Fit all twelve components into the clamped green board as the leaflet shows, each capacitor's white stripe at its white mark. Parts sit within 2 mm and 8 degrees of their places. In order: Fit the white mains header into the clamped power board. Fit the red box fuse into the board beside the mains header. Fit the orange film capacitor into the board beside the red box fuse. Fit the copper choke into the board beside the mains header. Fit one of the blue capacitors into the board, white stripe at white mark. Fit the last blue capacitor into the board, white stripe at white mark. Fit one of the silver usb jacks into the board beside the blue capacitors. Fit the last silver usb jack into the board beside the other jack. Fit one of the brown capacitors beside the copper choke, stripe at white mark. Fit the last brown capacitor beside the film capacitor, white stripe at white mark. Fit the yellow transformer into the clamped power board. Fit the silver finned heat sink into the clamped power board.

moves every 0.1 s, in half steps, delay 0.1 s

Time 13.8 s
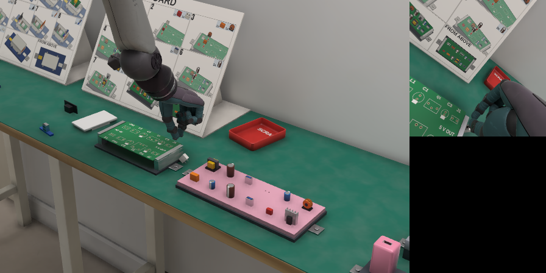C529 R484670557500600501564499577000t516541623i517555625m506544571r490540563l478539557e452533520

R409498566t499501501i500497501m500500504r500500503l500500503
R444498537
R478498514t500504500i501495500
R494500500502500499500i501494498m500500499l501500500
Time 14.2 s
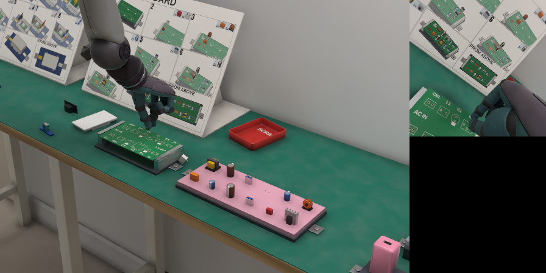C529 R470670567500600500564500577000t515541624i516554626m506544574r490540566l478539560e440532535

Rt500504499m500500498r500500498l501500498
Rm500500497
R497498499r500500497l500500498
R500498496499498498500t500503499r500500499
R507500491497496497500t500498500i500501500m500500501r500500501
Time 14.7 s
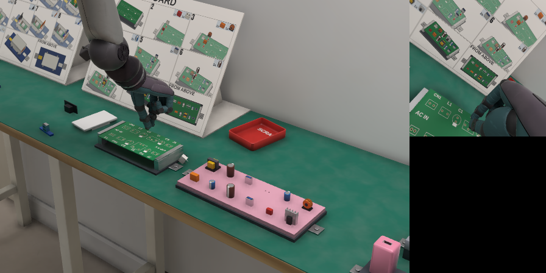C529 R470670567500600501564499577000t515541625i517553626m506544572r490540564l479539558e440533535

R520502481496492495500t500493500i499507500m500500502r500500502l500500502
R537504469493488494500t500491500i499509500m500500503r500500502
R555506455494482492500r500500502
R568508445494476492500
